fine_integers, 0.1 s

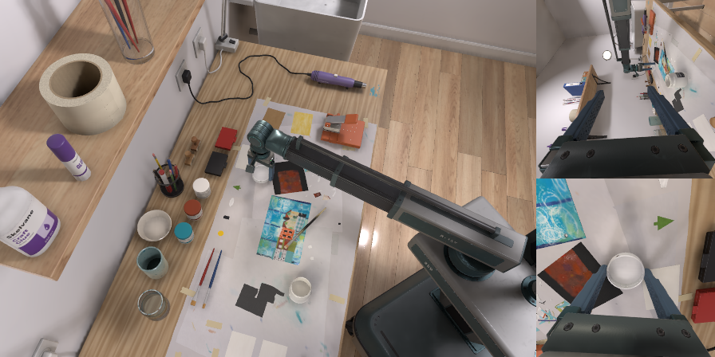R 403 -771 17, 0 1 -100, 51 -86 -1, 67. L 499 -89 256, -26 -97 0, 0 0 -100, 80. Camera 741 -158 1252, -25 -41 -88, -87 50 1
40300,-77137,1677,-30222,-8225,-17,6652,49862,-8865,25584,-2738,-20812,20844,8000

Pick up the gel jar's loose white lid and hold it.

40285,-77181,2489,-30227,-8226,-26,5652,49786,-8875,26206,-2743,-20858,20805,8000
